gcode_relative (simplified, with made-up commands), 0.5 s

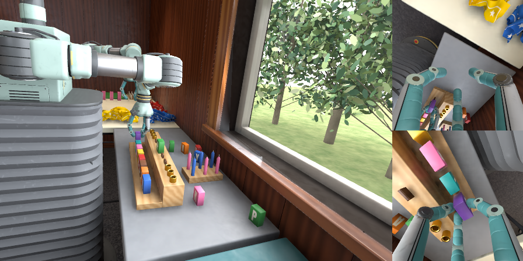R 374 100 89, -4 1 -100, -46 89 2, 21, tips 0 -13 146, 25 13 148, -11 8 147. L 365 398 203, 0 0 -100, 54 84 0, 49, tips 0 33 146, 28 -17 147, -28 -17 147. Base. Camera 230 -884 427, 37 88 -29, 93 -36 11

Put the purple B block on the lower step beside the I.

T1 G91 G1 X-2.0 Y0.3 Z-15.2 A0.3 B-1.2 C-1.3 S6.1
T2 G91 G1 X0.0 Y0.0 Z0.0 A0.0 B0.0 C0.0 S50.0
